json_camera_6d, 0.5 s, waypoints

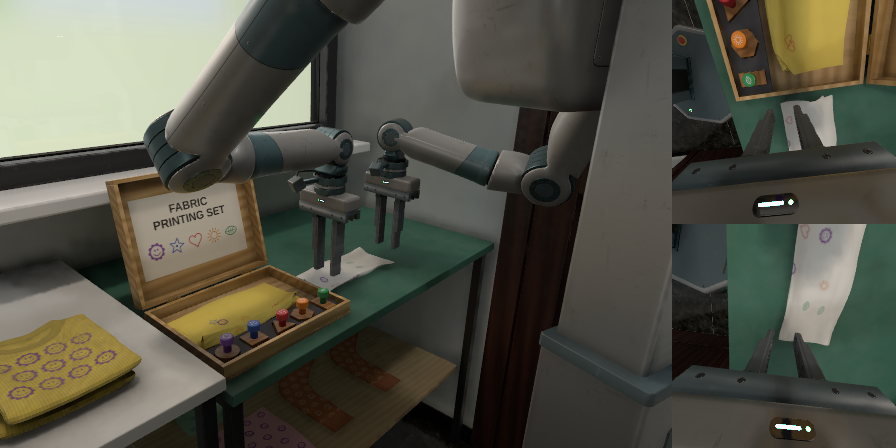R 126 40 1209, -4 94 34, -75 -25 61, 36. L -19 90 1057, -4 94 33, -75 -25 61, 36. Base. Camera 502, 3 -94 -33
{"right": {"position": [0.126, 0.040, 1.209], "rotation": [-0.662, 0.230, -0.714, -0.749, -0.251, 0.613], "gripper": 0.036}, "left": {"position": [-0.019, 0.090, 1.057], "rotation": [-0.658, 0.223, -0.719, -0.752, -0.245, 0.612], "gripper": 0.036}, "base": [0.000, 0.000, 0.000]}

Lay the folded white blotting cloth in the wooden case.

{"right": {"position": [0.134, 0.052, 1.225], "rotation": [-0.661, 0.235, -0.712, -0.750, -0.239, 0.617], "gripper": 0.036}, "left": {"position": [-0.011, 0.103, 1.073], "rotation": [-0.659, 0.229, -0.716, -0.752, -0.237, 0.615], "gripper": 0.036}, "base": [0.000, 0.000, 0.000]}
